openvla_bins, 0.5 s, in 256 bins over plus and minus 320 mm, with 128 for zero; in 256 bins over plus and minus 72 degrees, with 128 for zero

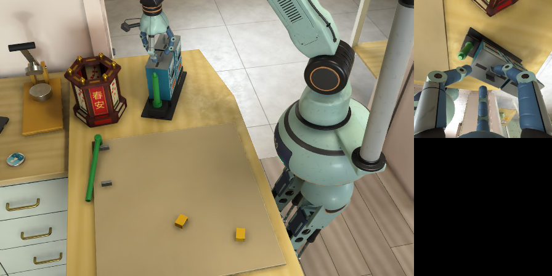R -164 -279 1461, 1 70 71, 16 -70 70, 48, tips 0 -32 147, 27 16 147, -28 16 147. Base. Camera 1046, 1 -71 -70

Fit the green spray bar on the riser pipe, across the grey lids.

129 137 132 128 128 128 85 128 128 128 128 128 128 128 128 128 128 128 128
